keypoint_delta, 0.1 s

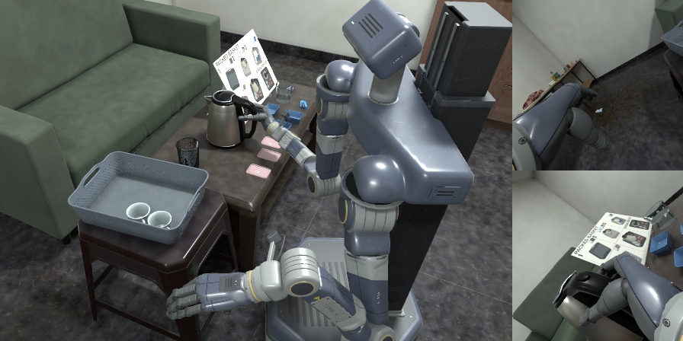R -17 922 1483, -97 -11 20, 21 -7 98, 49, tips 15 -12 123, 22 49 119, 5 54 114, -13 55 114, -26 57 112. L -88 777 489, -40 91 0, 91 41 1, 96, tips 15 12 123, 21 -106 124, 4 -106 125, -13 -107 122, -28 -104 102. Base. Camera 1477, 2 64 77, 100 -3 0

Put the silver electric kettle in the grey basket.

R500500500501500505498501493t500500500i499493496m500493495r501493496l503493498 L500500500 B500500500
